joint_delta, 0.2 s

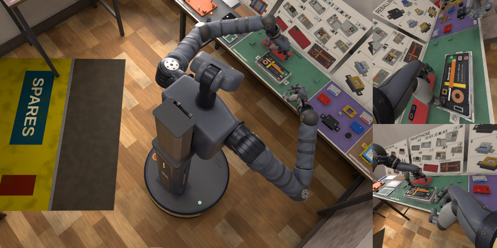R joints 20 52 -11 129 71 -60 60, 469 -147 883, -1 78 -62, 100 2 1, 4, tips 18 33 107, 18 61 108, 6 44 74, -10 40 66, -21 39 60. L joints 74 21 -60 78 77 -73 -7, 616 16 849, -5 -3 -100, -54 84 0, 50, tips 14 -2 124, 15 -91 125, 6 -43 74, -10 -40 66, -21 -40 59. Torso joints 526. Base. Camera -410 -322 2164, 30 27 -92, 72 -69 4

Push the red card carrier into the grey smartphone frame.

R500500500500500500500499t499500500i500500500m500500500l499500499 L512494507483507492491499t501498500i500500500m500500500r500500500l500500500 B500500500
